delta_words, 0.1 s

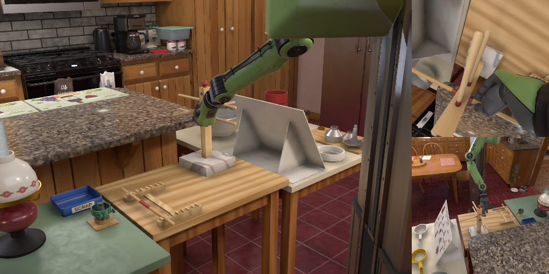R -40 376 1410, -49 4 87, 1 100 -4, 7, tips 15 36 124, 24 58 126, 7 57 125, -10 38 58. Base. Camera 602, -1 32 95, 100 3 0

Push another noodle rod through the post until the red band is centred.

R right 0 tipaway 0 open 4t500498500i500503500m500503500r500500500 B500500500
